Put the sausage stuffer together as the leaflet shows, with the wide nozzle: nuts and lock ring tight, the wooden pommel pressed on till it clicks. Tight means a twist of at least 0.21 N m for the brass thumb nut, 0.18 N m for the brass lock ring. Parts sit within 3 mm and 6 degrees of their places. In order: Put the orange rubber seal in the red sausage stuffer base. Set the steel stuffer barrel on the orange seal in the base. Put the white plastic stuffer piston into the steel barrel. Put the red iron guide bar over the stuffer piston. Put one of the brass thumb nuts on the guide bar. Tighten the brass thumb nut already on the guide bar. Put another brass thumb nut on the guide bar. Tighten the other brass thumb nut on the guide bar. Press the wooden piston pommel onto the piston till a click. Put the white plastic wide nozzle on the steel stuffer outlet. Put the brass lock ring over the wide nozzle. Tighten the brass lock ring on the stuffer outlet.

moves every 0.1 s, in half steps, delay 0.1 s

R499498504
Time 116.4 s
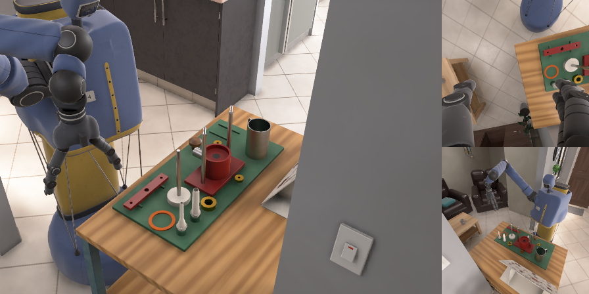C539 R426713479500600500579500561153t500408677i515590678m485590678e323629519

R501494504
R501490504e501496496
R502482502e501490496
R499476504e499482496
R499470504e499476496
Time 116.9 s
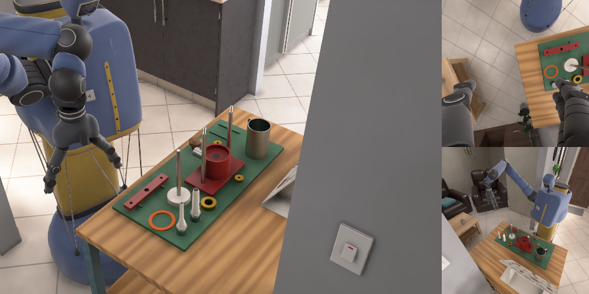C539 R427711479500600500579499561153t500408677i515590678m485590678e323628519

R501464504e501470494
R502458502e501466494
R502452502e501460496
R499448504e500456498
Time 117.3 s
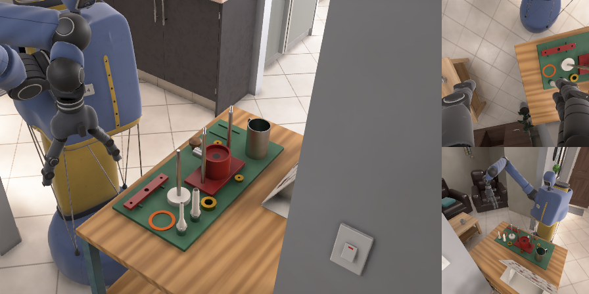C539 R427703479500600500579499561153t500408677i515590678m485590678e323618519

R499440504e502454500
R501446504e502458498
R501454504e503460496
R501456504e501460496
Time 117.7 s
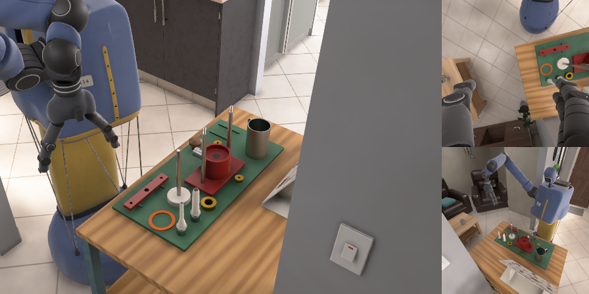C539 R426693479501600500579499561153t500408677i515590678m485590678e323611520

R501454504e501460496
R501454504e501462496
R499456504e501462496
R499456504e501462496
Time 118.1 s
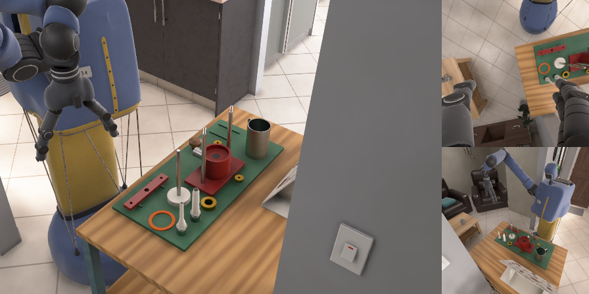C539 R427683479500600500579499561153t500408677i515590678m485590678e323599520

R501456504e501462494
R501454504e501462494
R502456502e501462496
R500456502e501462496
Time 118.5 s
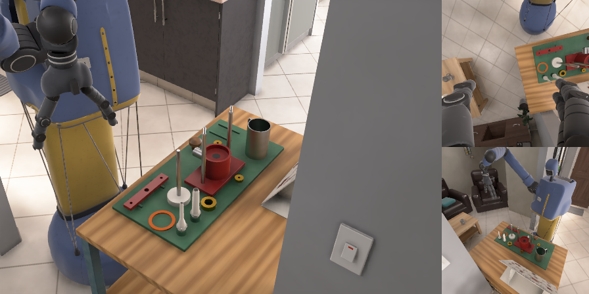C539 R427674479500600500579499561153t500408677i515590678m485590678e323590520

R499454504e501462496
R501452504e501460496
R501454504e501460496
R501458504e501462494
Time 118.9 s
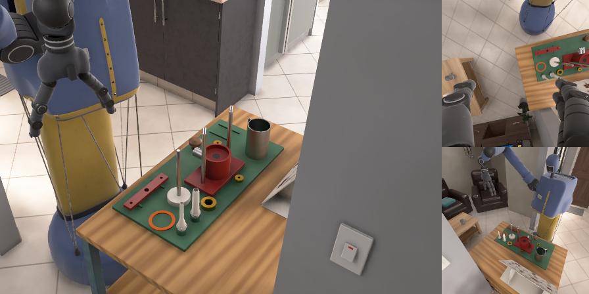C539 R427665479501600500579499561153t500408677i515590678m485590678e323581520

R499454504e501460496
R499454504e501460496
R501456504e499462496
R501454504e501462496
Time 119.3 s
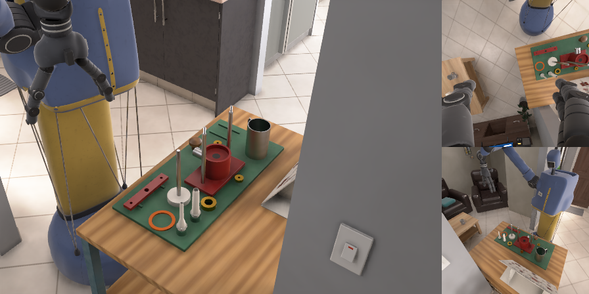C539 R426656479500600500579499561153t500408677i515590678m485590678e323572520

R501454504e501464496
R501454504e501462496
R501458504e499464494
R499456504e501462494
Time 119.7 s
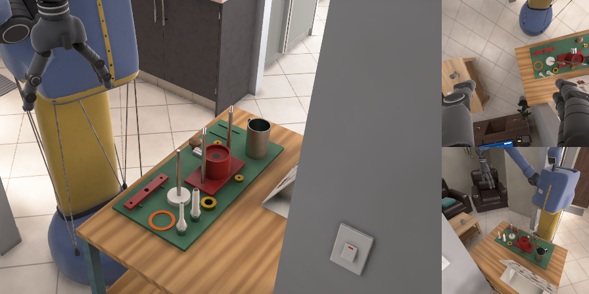C539 R427647479500600500579499561153t500408677i515590678m485590678e323563520

R499456504e501462496
R501454504e501462496
R501454506e501462496
R501456504e501462496
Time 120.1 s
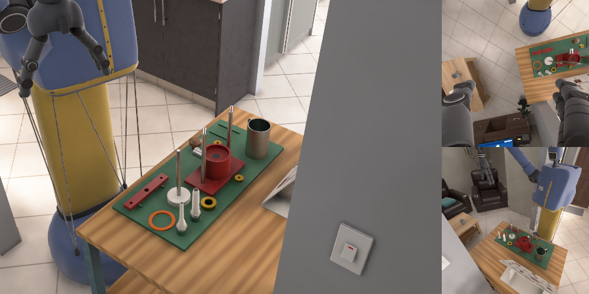C539 R427638479500600500579499561153t500408677i515590678m485590678e323555520

R501458504e501462496
R501456504e501462494
R499454504e501460496
R499454504e499462496
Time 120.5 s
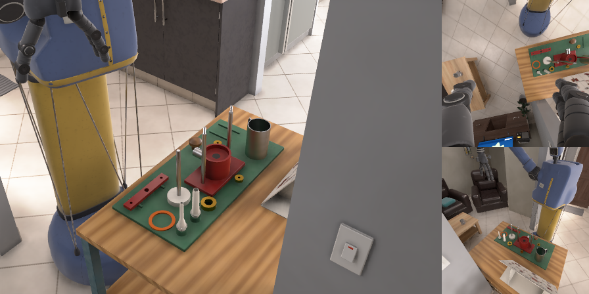C539 R427630479500600500579499561153t500408677i515590678m485590678e323545520

R501456506e501464494
R501454504e501462494
R501456504e501462494
R501460504e499464494
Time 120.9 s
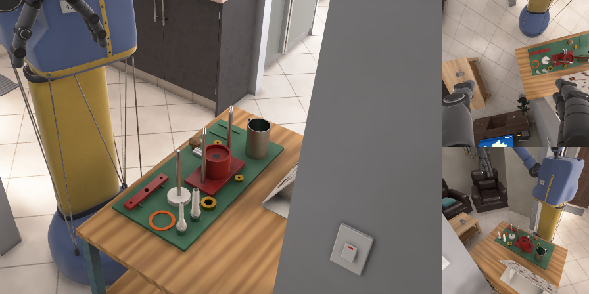C539 R426621479500600500579499561153t500408677i515590678m485590678e323537520

R501468504e498466491
R499474504e500474492
R499480504e499486494
R499488504e501496496
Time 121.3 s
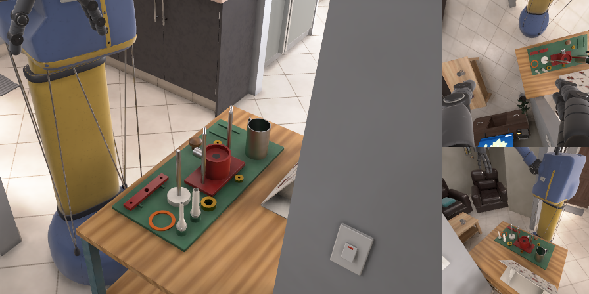C539 R426615479500600500579500561153t500408677i515590678m485590678e323530519

R501492504
hold
hold
hold
B496503503
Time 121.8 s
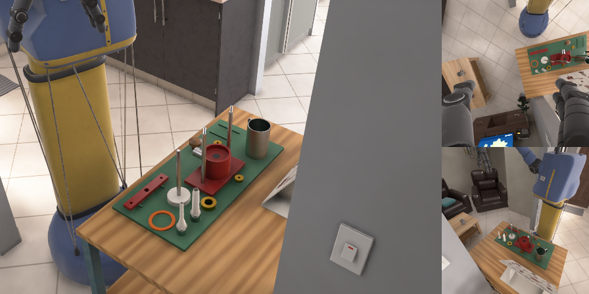C539 R427614479500600500579499561153t500408677i515590678m485590678e323530519

B488509509
B478516517
B468523524
B459529531
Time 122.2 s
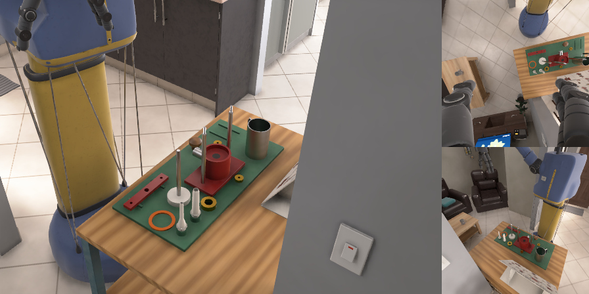C539 R433615488501600501577499564153t500408677i515590678m485590678e329530528

B453533536
B449536539
B446537540
B446537540
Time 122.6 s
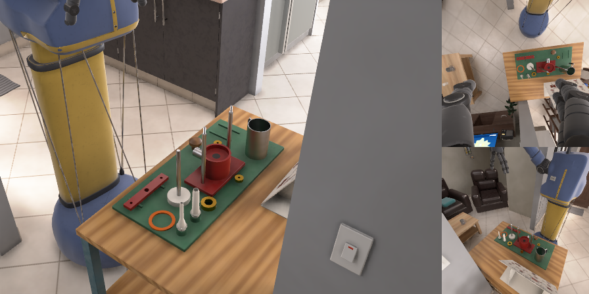C539 R447613517500600500571500571153t500408677i515590678m485590678e339530543

B448537540
B453533536
B460528530
B467524524
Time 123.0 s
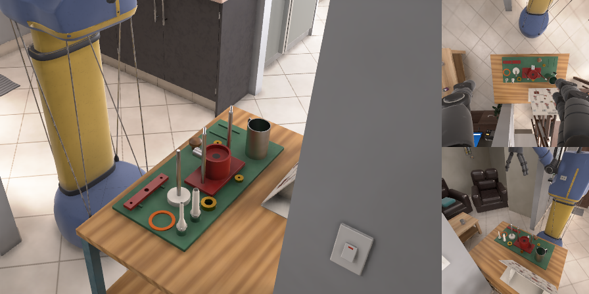C539 R463614555500600500561500579153t500408677i515590678m485590678e353530569

B478517517
B488509509
hold
hold
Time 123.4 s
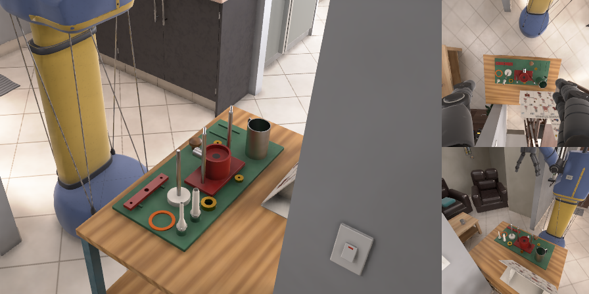C539 R467614568500600500558500582153t500408677i515590678m485590678e357530576

hold
hold
hold
hold
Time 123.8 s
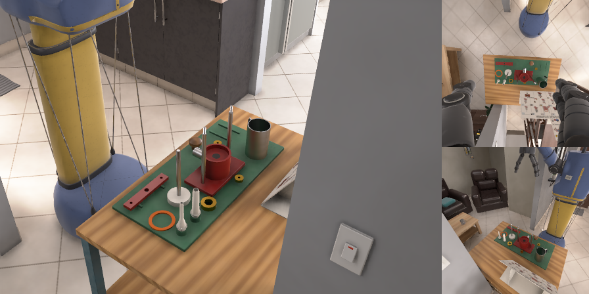C539 R467614567500600501558499581153t500408677i515590678m485590678e356530576

hold
hold
hold
R499498504
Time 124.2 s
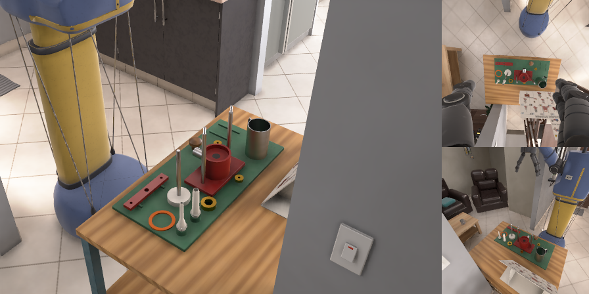C539 R467614568500600500558499581153t500408677i515590678m485590678e356530576

hold
hold
hold
hold
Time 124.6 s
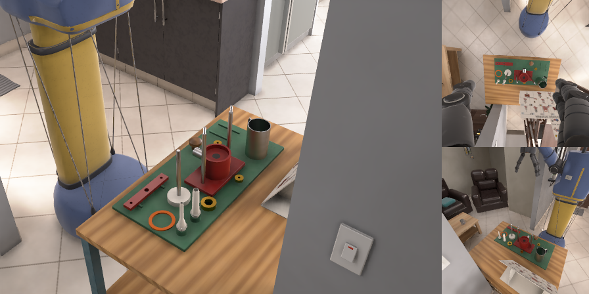C539 R467614568500600501558499581153t500408677i515590678m485590678e356530576

hold
hold
hold
R499494504t500501500i500499500m500499500
R499488506t500509500i500491500m500491500e501494506
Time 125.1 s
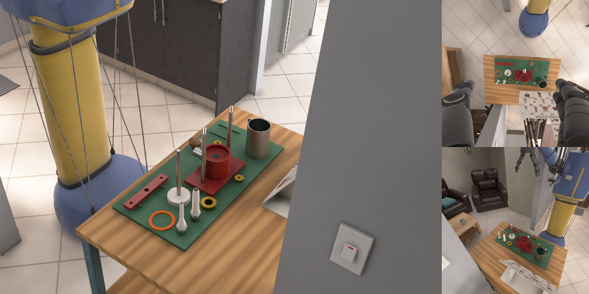C539 R467614568500600501558499581153t500408677i515590678m485590678e356530576

R499482504t500512500i500488500m500488500e501484516
R498486498t500511499i500489499m500489499e501484518
R496498489t500508499i500490499m500490499e500492510
R493526474t500507500i500489500m500489500e498510487
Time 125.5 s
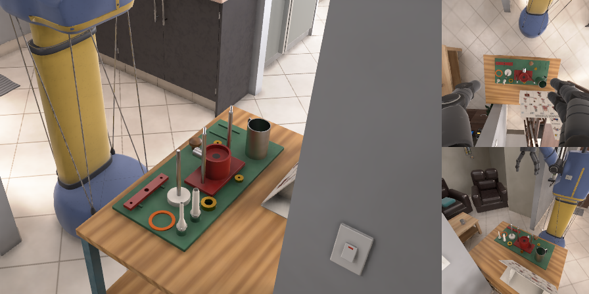C539 R466612567500600501558499581133t500421677i515577678m485577678e356527580

R492550466t500506500i500488500m500488500e496528467
R491584451t500506500i500488500m500488500e496548448
R489604441t500507500i500488500m500488500e495558442
R489608439t500508500i500488500m500488500e496566436
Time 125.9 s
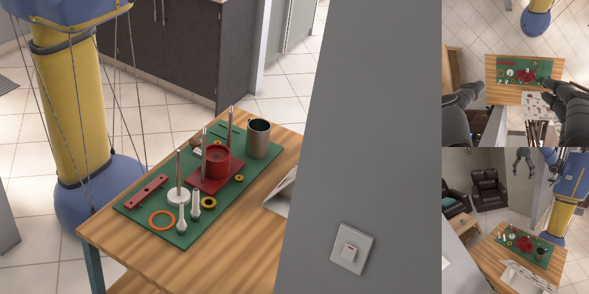C539 R465623560500600501558500581113t500428677i515564678m485564678e355531575

R489606443t500508500i500488500m500488500e496572436
R488606447t500509500i500488497m500488497e497570442
R488606447t500509500i500488492m500488492e500566449
R490608447t500510500i500487486m500487486e503562454
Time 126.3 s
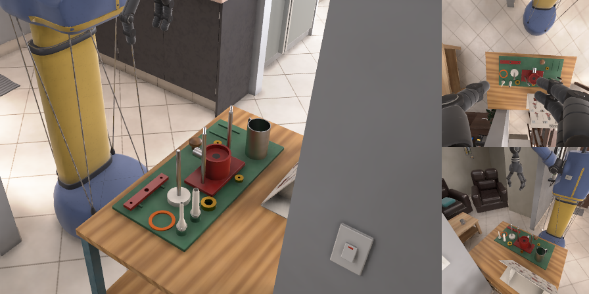C539 R463649544500600501558499581085t500440677i515547676m485547676e355548560

R488608445t500510500i500488486m500488486e504562456
R489610443t500511495i500489490m500489490e506562458
R489610441t500512490i500490496m500490496e508564461
R489610441t500512485e511564463
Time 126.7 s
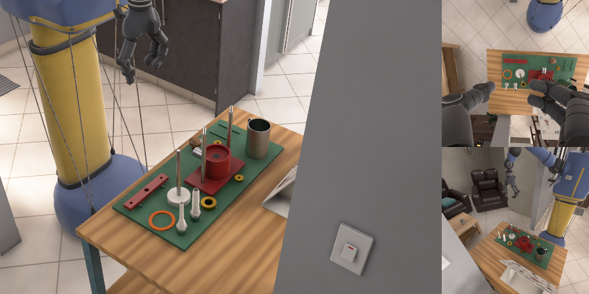C539 R461673532500600501558499581055t500453674i515531661m485531661e356560552

R489608441t500512487i500495500m500495500e513564464
R489608443t500509492i500495500m500495500e515564466
R490608445t500507497i500495500m500495500
R494608456498498498500t500505499e511588461
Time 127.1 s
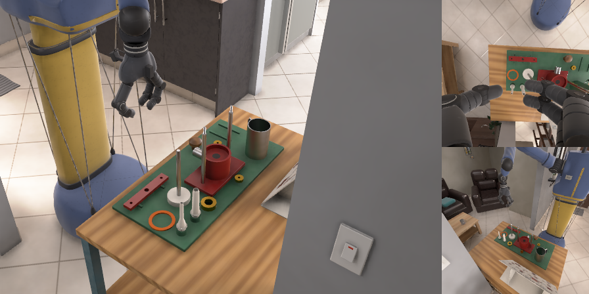C539 R458697518499600501558499581034t500468659i515524660m485524660e360572546

R496602467498496498500t500505500e506602458
R498598477496484499500t500504500e504608460
R502590488496470499500t500504499i500498499m500498499e502604466
R505582497498452500500t500502500i500500499m500500499e506604471
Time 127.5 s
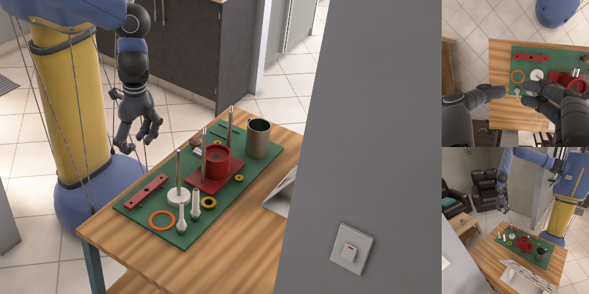C539 R458717511499600501554499584026t500473659i515521660m485521660e360588540

R506572499500438500500t500502499i500499499m500499499e505596476
R506568501500428498500t500504499i500497499m500497499e506592481
R504564501500424498500t500501500i500500501m500500501e510562490
R504564501500422500500t500501501i500501501m500501501e518554493
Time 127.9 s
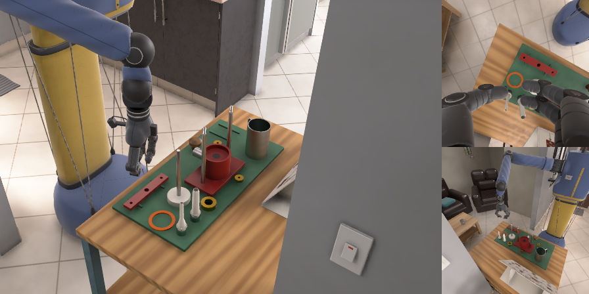C539 R459736510499600501507499600020t500477658i515519659m485519659e362609534

R506560501498422500500i500502501m500502501e521546496
R504562499500422500500e525544497
R504562501500422500500e523552496
R504564501500422500500
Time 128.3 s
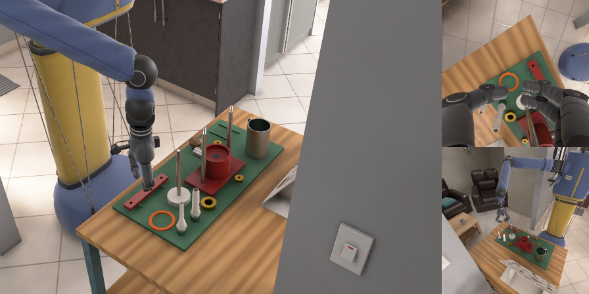C539 R460750509498600501451498587021t500477659i515520660m485520660e366618533

R504564501500422500500e528540501
R504562499500420500500e524546501
R504562499502422500500
R504562499502424500500e534536504
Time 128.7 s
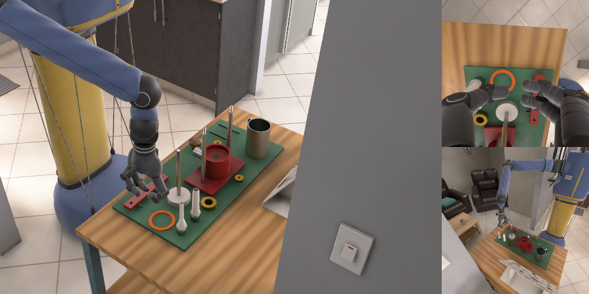C539 R461764509497600500411497546021t500477659i515521660m485521660e371626534

R504562501500430500500e528548505
R502554502500442500500e520546504
R502544500500456500500
R500534502500474500500
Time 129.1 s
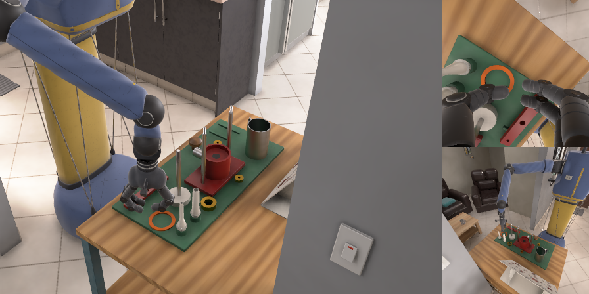C539 R462776508496600500400496505021t500477659i515521660m485521660e375632534

R500518502498488498500
R499506504
hold
hold
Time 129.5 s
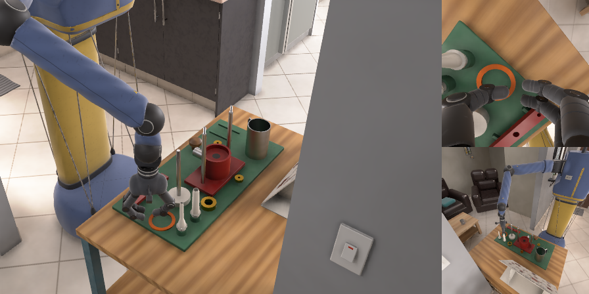C539 R462781508497600499400497492021t500477659i515521660m485521660e377634534

hold
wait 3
R499494506
hold
hold
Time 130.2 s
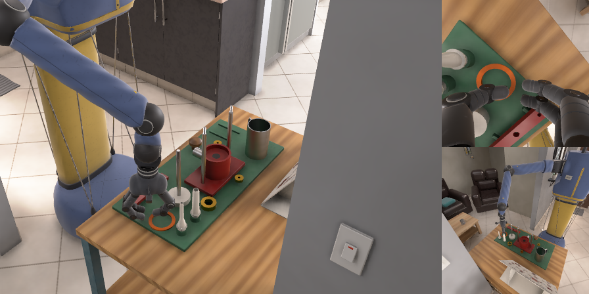C539 R462781508497600499400497492021t500477659i515521660m485521660e376634534

hold
R502502500502500500500
R505512497
R505520497
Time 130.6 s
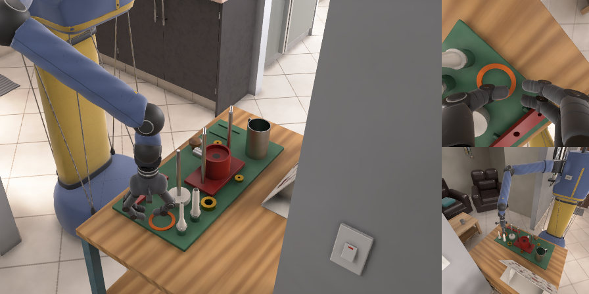C539 R463783508497600500400497492021t500477659i515521660m485521660e378635535

R502524498
R500518502
R499512504
hold
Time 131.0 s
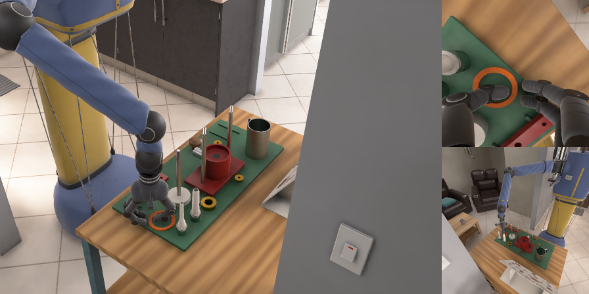C539 R463787507497600500400497492021t500477659i515521660m485521660e379638535

hold
hold
Rt500505500i500496500m500496500
Rt500506500i500495500m500495500
Ri500495500m500495500
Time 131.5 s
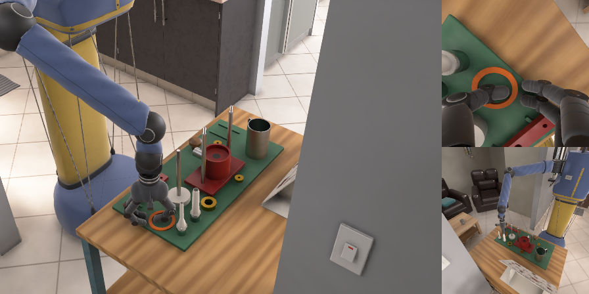C539 R463788507497600500400497492017t500480659i515519660m485519660e380638535

Rt500504500i500495500m500495500
Rt500503500i500495500m500495500
Rt500503500i500495500m500495500
Rt500504500i500495500m500495500
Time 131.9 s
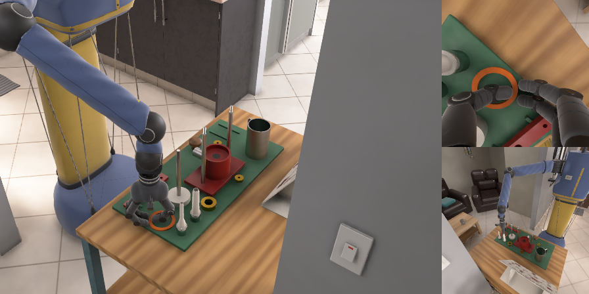C539 R463788507497600500400497492006t500485659i515513660m485513660e380638535

Rt500504500i500495500m500495500
Rt500500499i500499499m500499499
Rt500501498i500498498m500498498
Rt500503497i500497497m500497497
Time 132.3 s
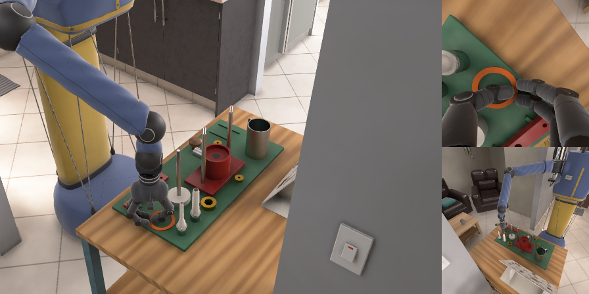C539 R463787507497600500400497492002t500486659i515510661m485510661e380638535

Ri500498498m500498498
Rt500504498i500497498m500497498
Ri500497499m500497499
R500490502
R499484504
R497470506500502500500
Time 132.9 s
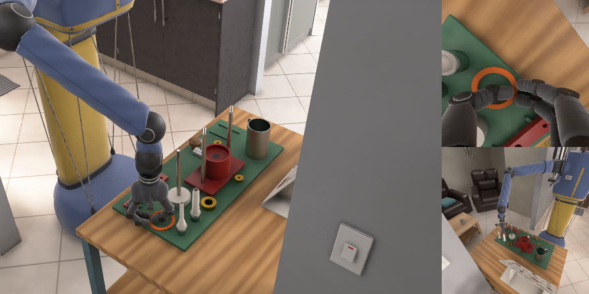C539 R463787507497600500400497492002t500486659i515510660m485510660e379637535

R492458511500504500500
R483442523500510500500
R471428537500518500500
R459418553500524500500e437462490
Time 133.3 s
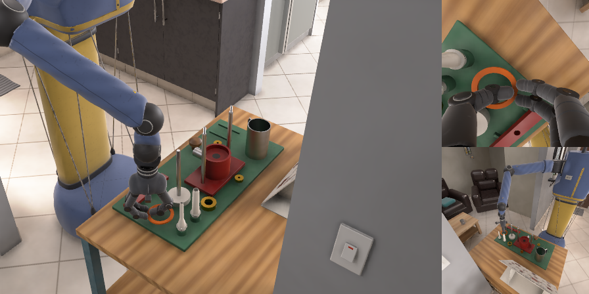C539 R461778510497600500400497498002t500486659i515510660m485510660e371632533

R449412564500530500500e428458492
R448410569500532500500
R451412574502534500500
R470424580502534500500
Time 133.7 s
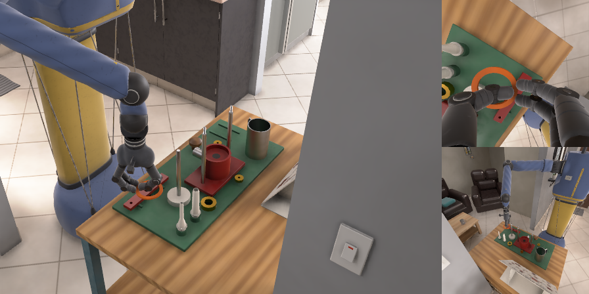C539 R451759523499600499402499519002t500486659i515510660m485510660e353623532

R494442584502534500500
R527464593502534502500
R553482598502534502500e561496501
R570492605502534500500e584500506
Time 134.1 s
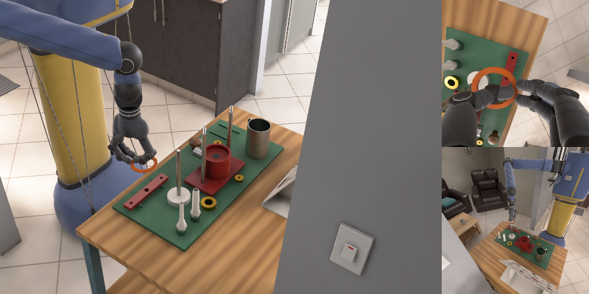C539 R452749541499600500410499543002t500486659i515510660m485510660e356621532

R574496604502534500500e586506506
R573498606500534500500e591512511
R576494604500534498500e589510513
R575500600500534498500e592516518
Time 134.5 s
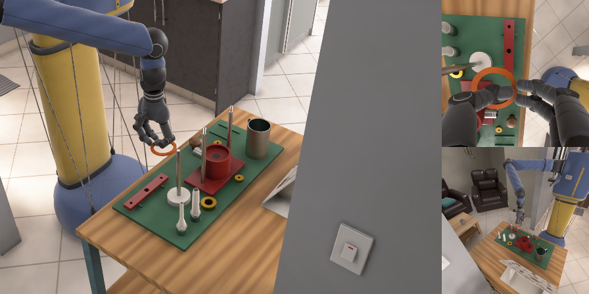C539 R467749563499600500424499564002t500486659i515510660m485510660e375622535

R579494588500534498500e594512522
R586500569500534498500e595516526
R596498539500532498500
R605500504500532498500
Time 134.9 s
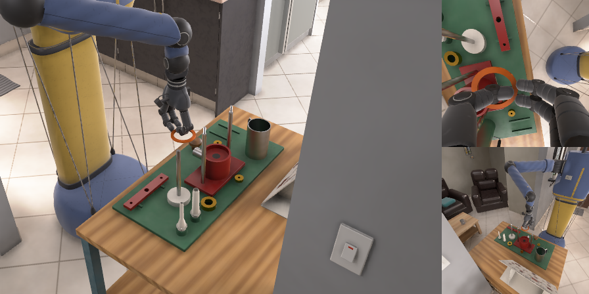C539 R485749579500600500442500582002t500486659i515510660m485510660e396624540

R605504481500532498500
R593504471500528498500
R578502474498524498500e554512525
R552502482498516498500e537506517
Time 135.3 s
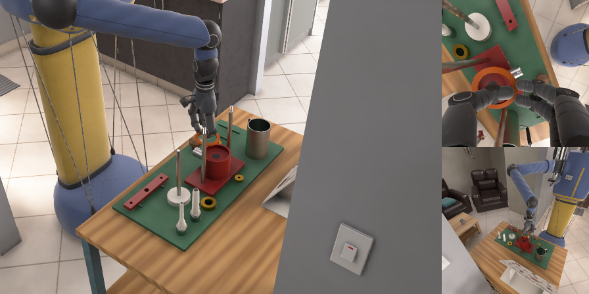C539 R507750575500600501461499592002t500486659i515510660m485510660e410627546

R530502492498508498500
hold
R500500500
R498496502498500498500
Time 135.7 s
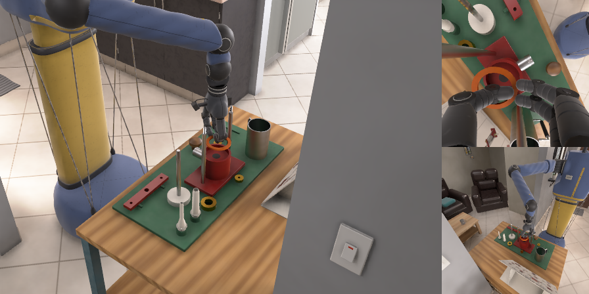C539 R512751573500600501467499594002t500486659i515510660m485510660e413627547

hold
hold
R502500502504500501500
R500504502509500504500
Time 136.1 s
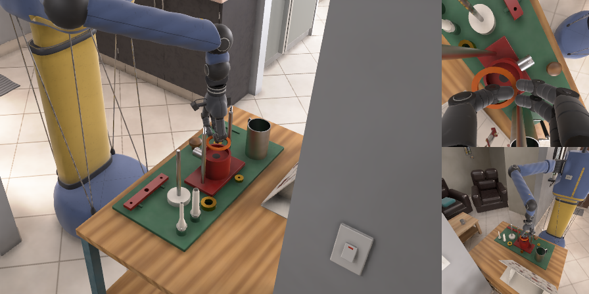C539 R512751572501600501467500594002t500486659i515510660m485510660e413627547

R498510502517500507500
R498514502523500508500
R497518504525500509500
R497518504525500509500e524516511
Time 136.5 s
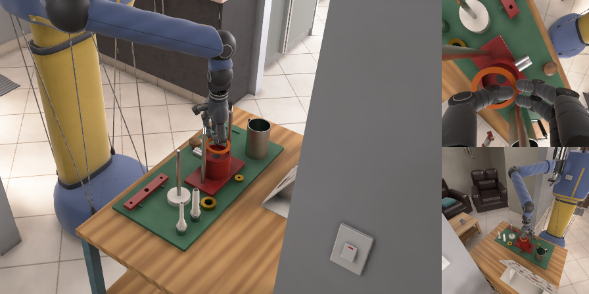C539 R512753572497599512467488594002t500486659i515510660m485510660e413631547

R499510504519500508500e528500513
R501504504511500504500e522496510
R499502504506500503500
R500494502
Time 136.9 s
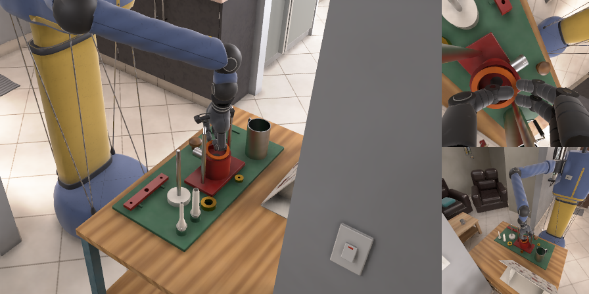C539 R512757573491596526468472591002t500486659i515510660m485510660e417632549

hold
hold
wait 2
R499498504
hold
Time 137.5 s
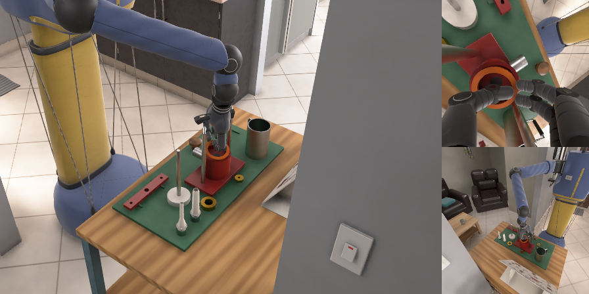C539 R512757573491596527468472590002t500486659i515510660m485510660e418632550

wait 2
R499500504
R499504504
R497508504
R497510504
R498512502
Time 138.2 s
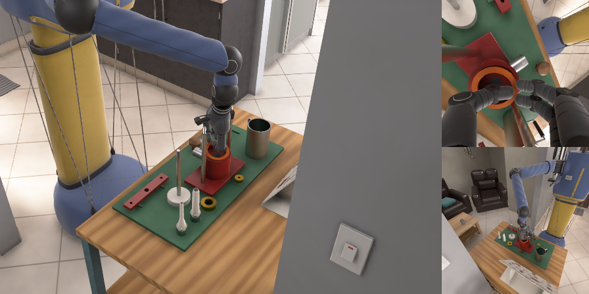C539 R512759573491596527468472590002t500486659i515510660m485510660e418633550

R500510502
R500508502
R500504502t500503499i500496498m500496498
hold
